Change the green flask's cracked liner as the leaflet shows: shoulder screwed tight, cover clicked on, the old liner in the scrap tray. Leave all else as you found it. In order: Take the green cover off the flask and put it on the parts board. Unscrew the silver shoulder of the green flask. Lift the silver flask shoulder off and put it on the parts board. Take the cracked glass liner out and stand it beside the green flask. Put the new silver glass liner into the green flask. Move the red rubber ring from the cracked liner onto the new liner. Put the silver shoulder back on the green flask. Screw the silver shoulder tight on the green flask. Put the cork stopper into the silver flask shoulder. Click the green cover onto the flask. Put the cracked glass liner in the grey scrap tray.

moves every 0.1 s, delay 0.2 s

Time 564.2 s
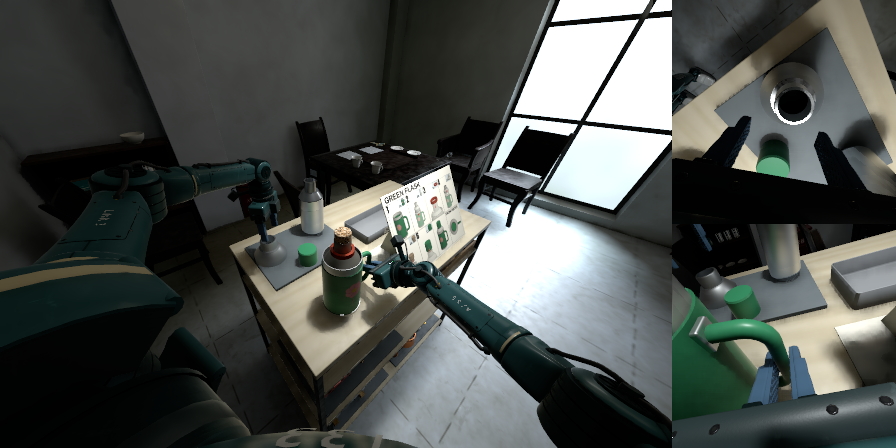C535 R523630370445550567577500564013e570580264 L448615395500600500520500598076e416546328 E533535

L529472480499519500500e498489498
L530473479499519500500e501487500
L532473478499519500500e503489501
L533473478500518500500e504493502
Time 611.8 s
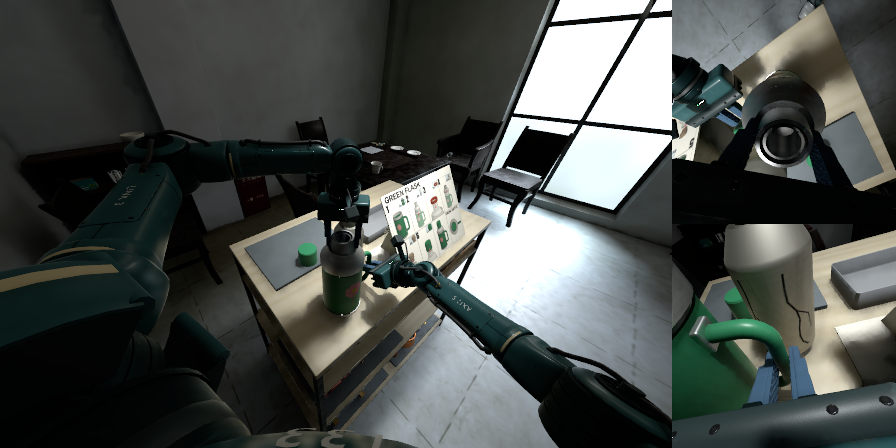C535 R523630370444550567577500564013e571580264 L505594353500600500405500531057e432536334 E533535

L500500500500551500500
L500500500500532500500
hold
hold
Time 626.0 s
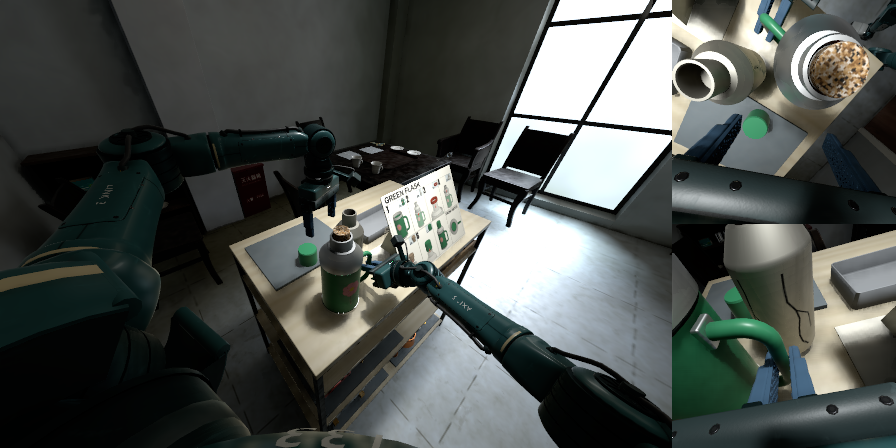C535 R523630370445550567577500564013e571580265 L489594372500600500457500410096e426535332 E533535

L486530520500482500500
L487531521501482500500
L487532521501483500500
L488532519500483500500
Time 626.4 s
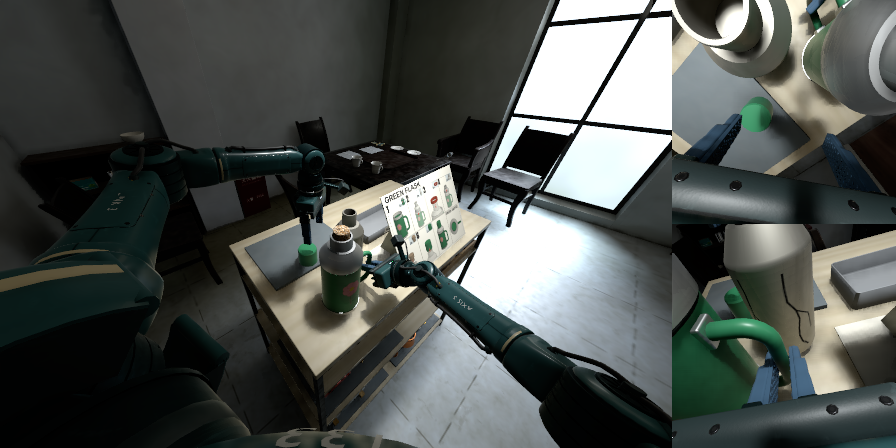C535 R523630370445550567577500564013e571580264 L484605380500600500479500402096e426539333 E533535

L489532518500483499500e510510504
L490533519501482499500
L491532519501483500500
L493526514500485500500
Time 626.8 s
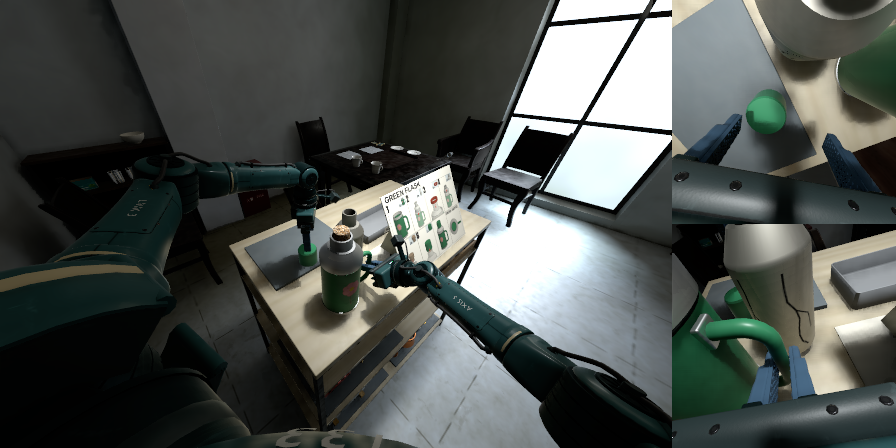C535 R523630370445550567577500564013e571580264 L479620388500600500505500400096e430544334 E533535

L496518510500489500500
L498509505501494500500
hold
hold
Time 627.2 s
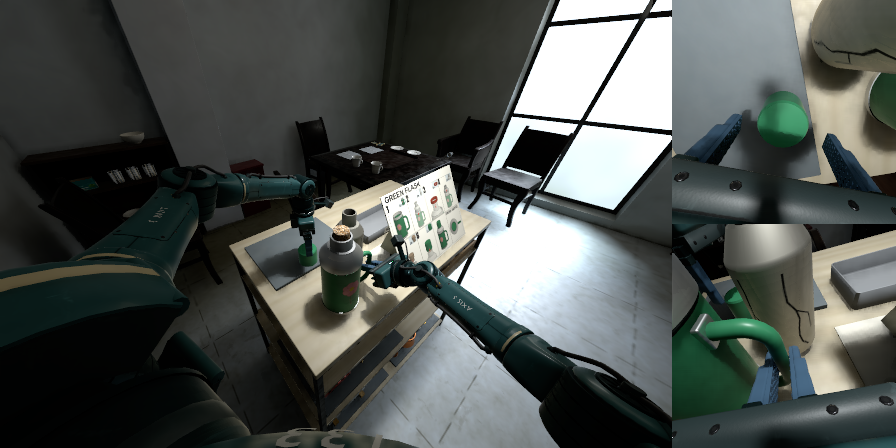C535 R523630370445550567577500564013e571580264 L476630394500600500524500403096e435550336 E533535

L500500500500500500500
L500500500
L500501500500500500486
L500509500
L500518499
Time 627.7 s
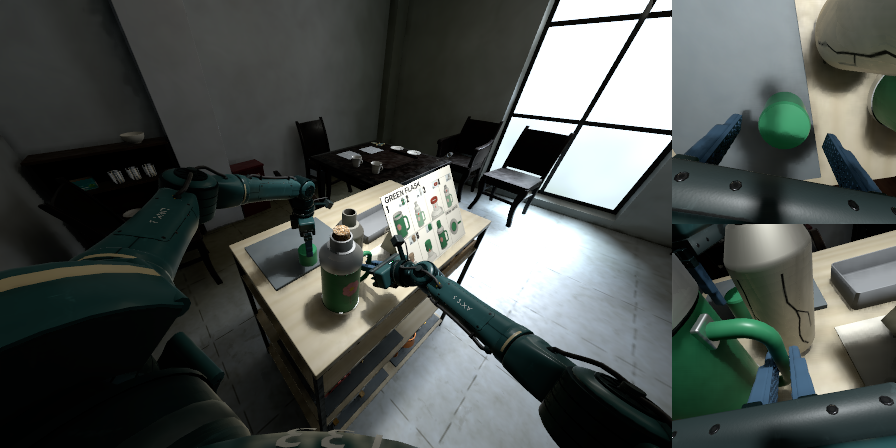C535 R523630370445550567577500564013e571580265 L476630394500600500525500403095e435550336 E533535

L500523499
L500523500500500500496
L500520500
L499515500
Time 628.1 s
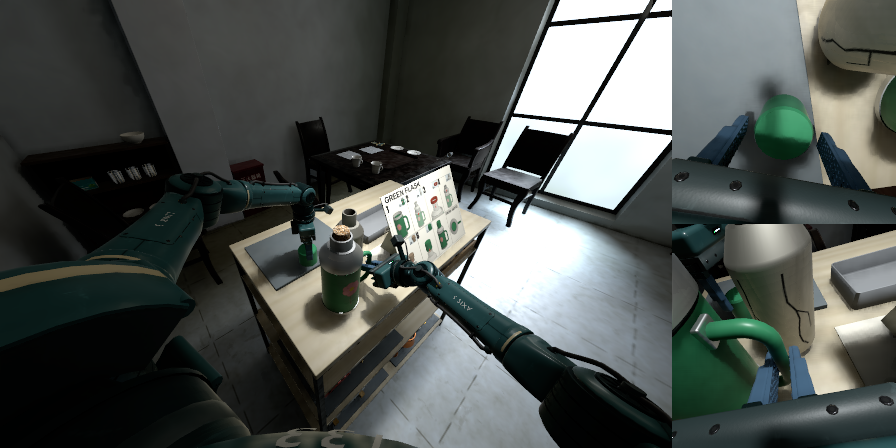C535 R523630370445550567577500564013e571580264 L476638394500600500525500403078e438555336 E533535

L500508500
hold
L500500500
L499500500500500500460
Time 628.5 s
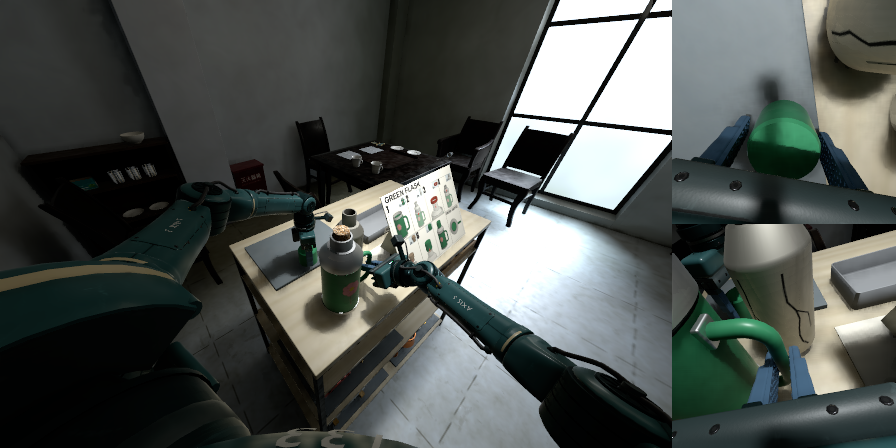C535 R523630370445550567577500564013e571580264 L476643394500600500525500403078e439557336 E533535

L499500500500500500460
L500500500500500500460
L500500500500500500490
L500500500500500500490
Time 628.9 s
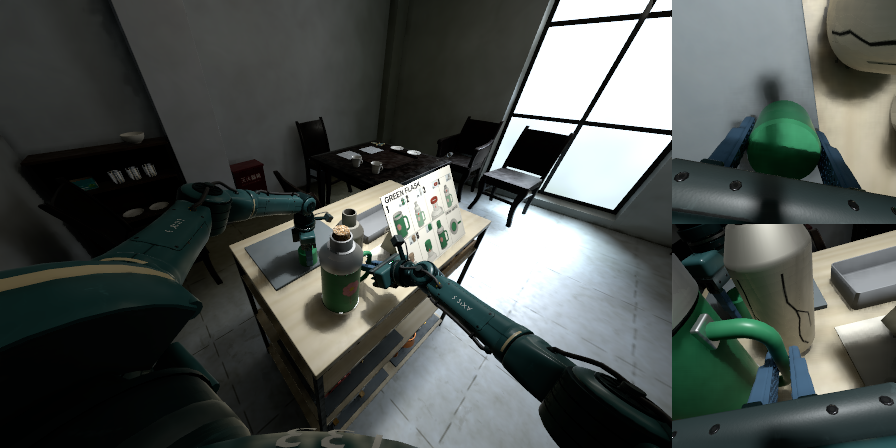C535 R523630370445550567577500564013e571580265 L476643394500600500525500403066e439557336 E533535

L500500500500500500490
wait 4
L501484498e495488501
L503466496e488479500
L504454492e483475498
L506450488e481475496
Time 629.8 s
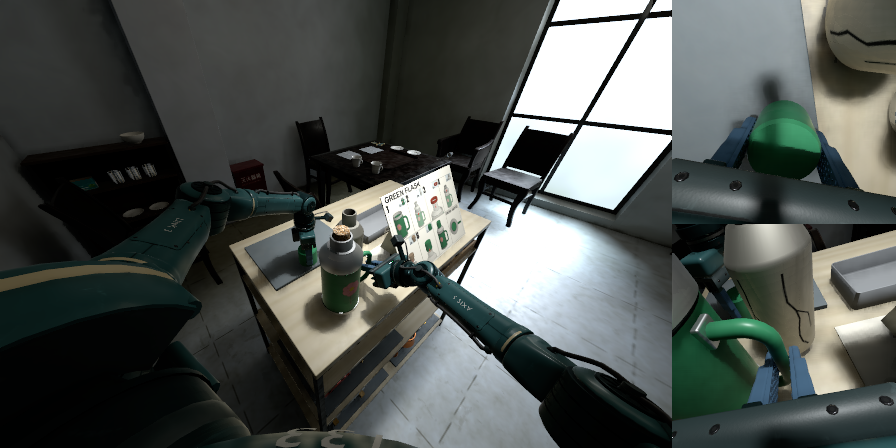C535 R523630370444550567577500564013e571580264 L477638393500600500525500403065e436553336 E533535

L507447486e483476495
L508447485e486479495
L509448484e489479495
L511449482e493479496
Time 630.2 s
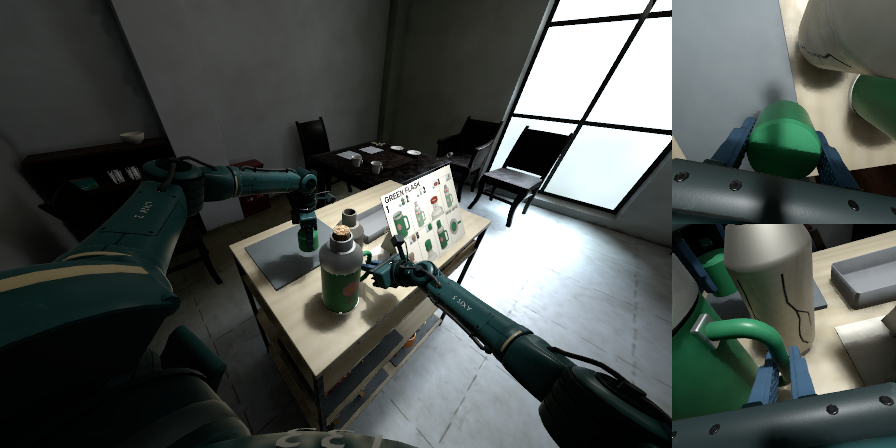C535 R523630370444550567577500564013e571580265 L479620389500600501525501403065e430544334 E533535

L512450481499499500500
L513450480
L515451478
L517453475
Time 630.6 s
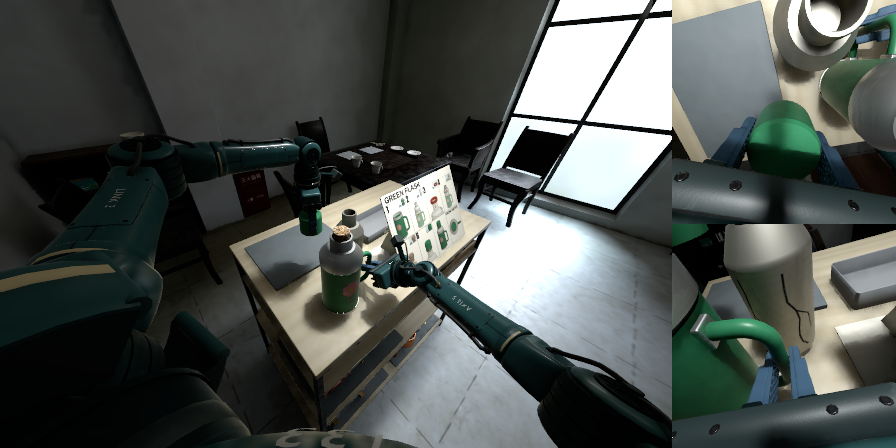C535 R523630370444550567577500564013e570580265 L484595380500600500526500403065e426534332 E533535

L520458471
L524465468e508483499
L529480464e510485500
L531496463
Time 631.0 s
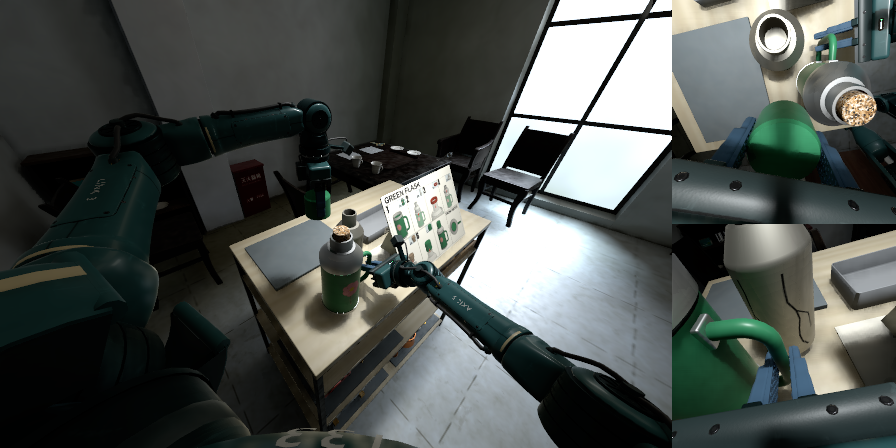C535 R523630370444550567577500564013e570580265 L490577371500600500526500403065e426530331 E533535

L525512472
L517520482
L508515492
hold
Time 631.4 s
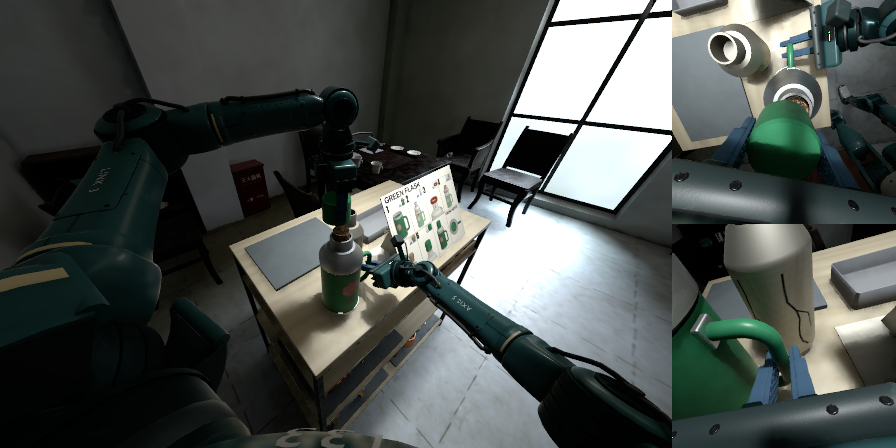C535 R523630370445550567577500564013e570580265 L503575355499600500526500403065e432527333 E533535

L500501500
hold
hold
hold
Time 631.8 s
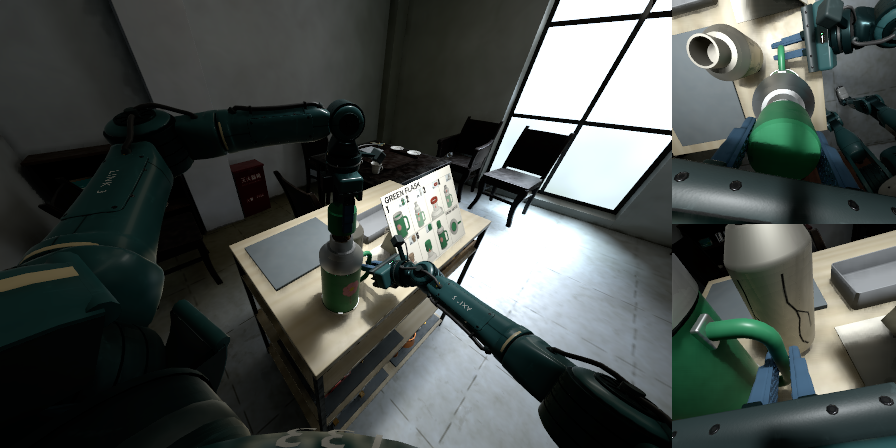C535 R523630370445550567577500564013e571580264 L504578354500600500526500403065e432527333 E533535

L500509501
L500518502
L500518501
L500512500
L499510500
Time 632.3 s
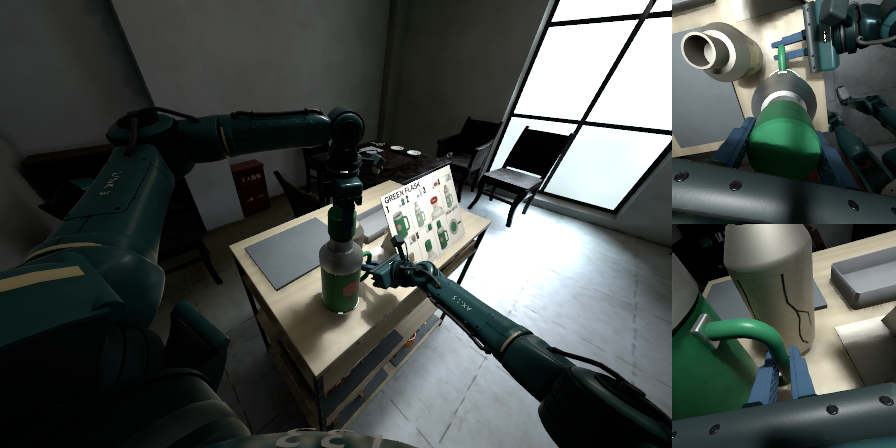C535 R523630370445550567577500564013e571580264 L504583354500600500526500403065e432529333 E533535

L499510500
L500510500
L500510500
L500509501
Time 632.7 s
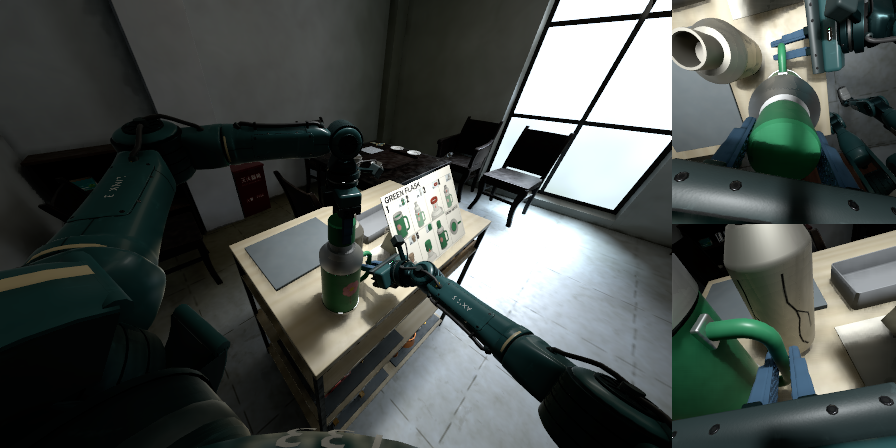C535 R523630370445550567577500564013e571580264 L504588354500600500526500403065e432531334 E533535

L500509501e500500500
L500510500
L500509500
hold
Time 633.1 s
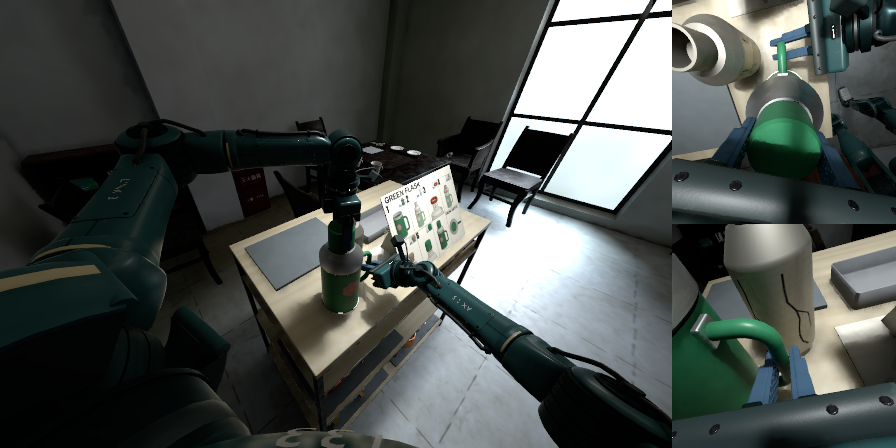C535 R523630370445550567577500564013e571580265 L504591354500600500526500403065e432532334 E533535

L500508501500499500500
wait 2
L500506501
L500503501
L500501501
